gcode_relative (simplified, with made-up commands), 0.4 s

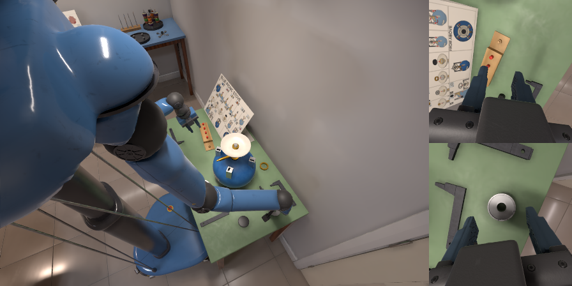R 443 -437 93, 26 5 -96, 14 -99 -1, 73. L 413 112 249, 28 -9 -96, -91 28 -29, 38. Base. Camera 34 -487 1046, 39 45 -80, 72 -69 -4

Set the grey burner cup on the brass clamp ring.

T1 G91 G1 X1.8 Y-0.6 Z-30.8 A-0.1 B-0.4 C-7.3 S73.3
